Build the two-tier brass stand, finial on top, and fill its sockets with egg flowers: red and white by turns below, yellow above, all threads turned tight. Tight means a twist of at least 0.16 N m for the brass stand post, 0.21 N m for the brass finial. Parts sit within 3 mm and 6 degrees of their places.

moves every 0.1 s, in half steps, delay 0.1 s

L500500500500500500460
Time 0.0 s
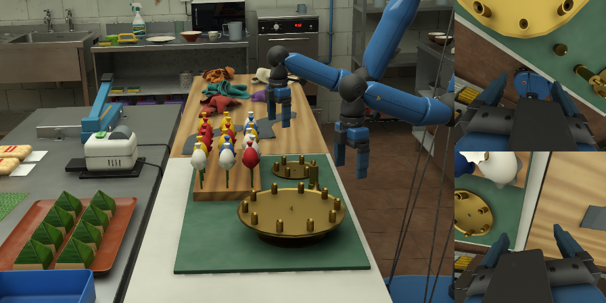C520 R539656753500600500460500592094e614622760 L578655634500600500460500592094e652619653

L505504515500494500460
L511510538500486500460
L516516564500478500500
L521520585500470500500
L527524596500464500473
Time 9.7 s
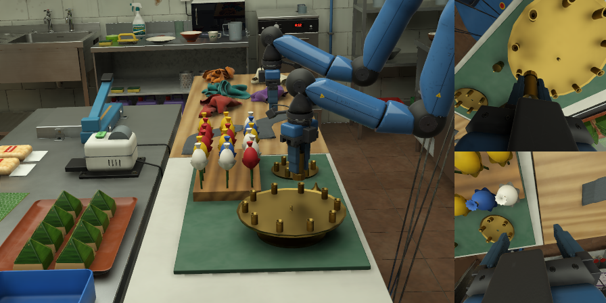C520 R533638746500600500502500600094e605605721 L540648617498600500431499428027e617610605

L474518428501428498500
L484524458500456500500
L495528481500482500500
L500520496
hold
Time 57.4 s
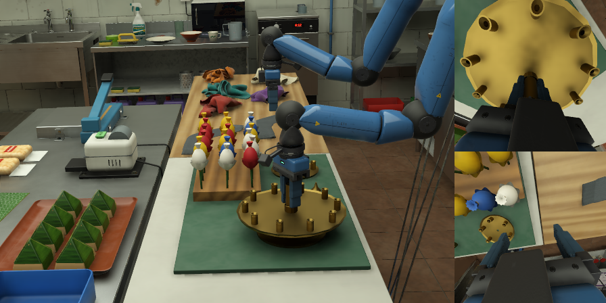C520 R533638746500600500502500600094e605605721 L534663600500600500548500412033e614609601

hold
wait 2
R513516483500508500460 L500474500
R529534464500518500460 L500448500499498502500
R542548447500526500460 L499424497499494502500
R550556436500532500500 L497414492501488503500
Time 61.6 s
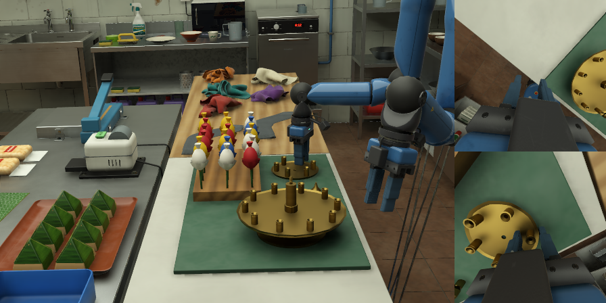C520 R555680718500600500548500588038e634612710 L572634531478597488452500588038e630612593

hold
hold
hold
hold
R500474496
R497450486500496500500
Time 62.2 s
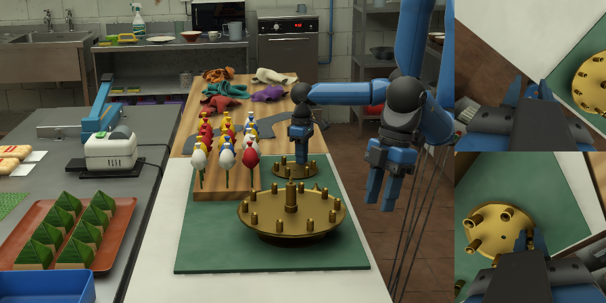C520 R555679718500600500548500588017e634612710 L572634531478597488452500588038e630612593

R488442459497490501500
R478440429497486503500
R474442413499482504500
R474446406497480503500
R473448404496480505500
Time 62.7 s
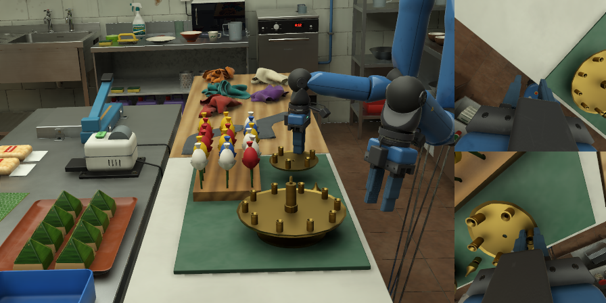C520 R550664702499600500537500593016e631612709 L572634531478597488452500588038e630612593

R473450404496480505500
R473452404497478503500
R473452402496478500500
R471454401496476500500
R472458399495474502500
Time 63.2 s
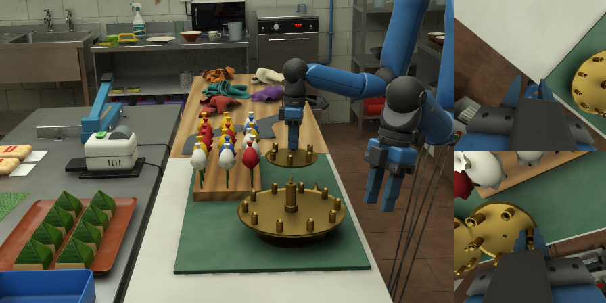C520 R542650673497600498514502599017e617609701 L572634531478597488452500588038e630612593

R472460399497472501500
R474462400497472501500
R473464397496470500500
R475468398496468499500
R474470400499468497500
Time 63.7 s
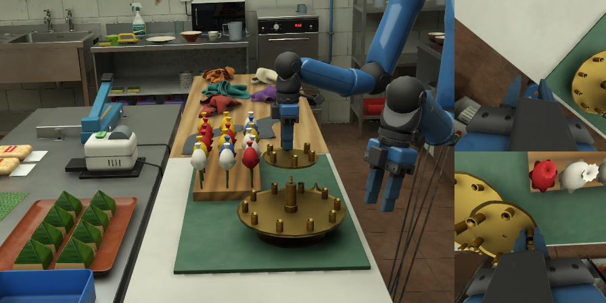C520 R535642647498600496489504599017e605604690 L572634531478597488452500588038e630612593

R473470397499468497500
R473472397496466499500
R475474403496466499500
R480480417498472499500 L502498501
R484490436498480499500
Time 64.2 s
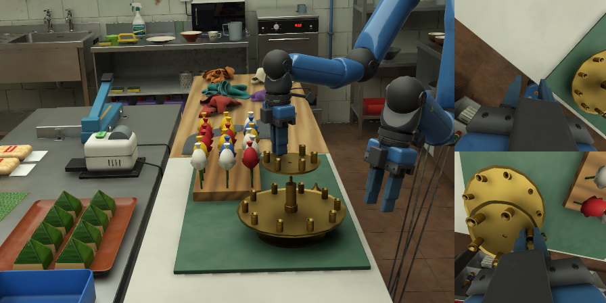C520 R528635618501600497457503590017e589586669 L572634531478597488452500588038e630612593

R492508465498488499500
R496520488498494499500
R500516500
R499504502
hold
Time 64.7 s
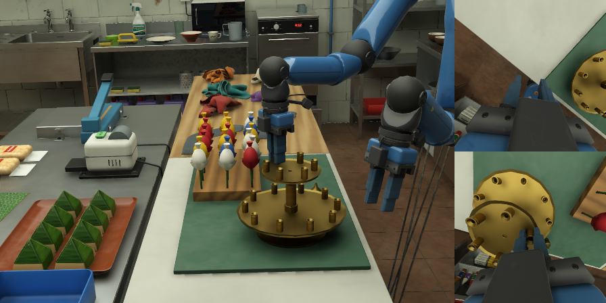C520 R526638613502600497451504587017e587582666 L572634531478597488452500588038e630612593

hold
hold
hold
hold
R502496501496500499500
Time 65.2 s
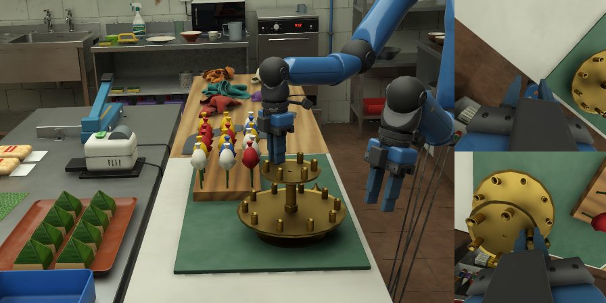C520 R526638613502600497452504587017e587582666 L572634531478597488452500588038e630612593

hold
hold
hold
R502504501
R502510501
R502510501
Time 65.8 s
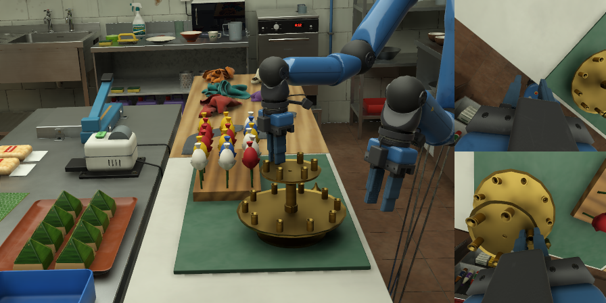C520 R527639613502600496452505587017e587583667 L572634531478597488452500588038e630612593

R500510500
R502514501
R502520501
R500522500
R500516500
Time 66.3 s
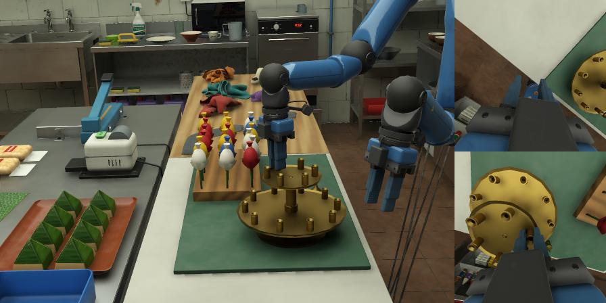C520 R527644613502600495452505587017e587583667 L572634531478597488452500588038e630612593

hold
R501500503
hold
R501498503501500498500
hold
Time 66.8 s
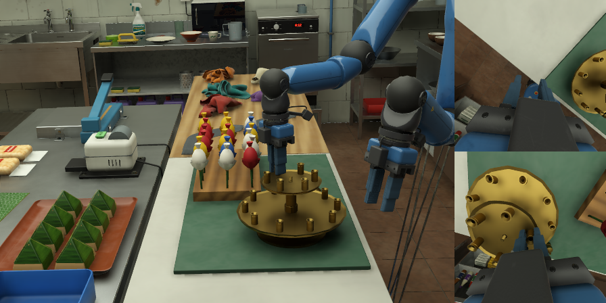C520 R527646613502600495452505587017e587583667 L572634531478597488452500588038e630612593

hold
R499500502500500500519
hold
hold
hold
hold
